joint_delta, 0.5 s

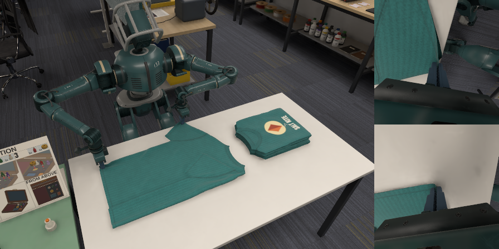R joints 100 73 -116 111 -93 74 -53, 396 -361 21, -1 1 -100, -100 0 1, 4. L joints 82 46 -102 141 73 -83 6, 262 142 21, 0 0 -100, -100 0 0, 3. Torso joints 291. Base. Camera 1394 -354 1084, -68 32 -66, 43 90 -1

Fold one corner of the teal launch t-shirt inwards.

R500511500515495503505496 L497501498512495497511502
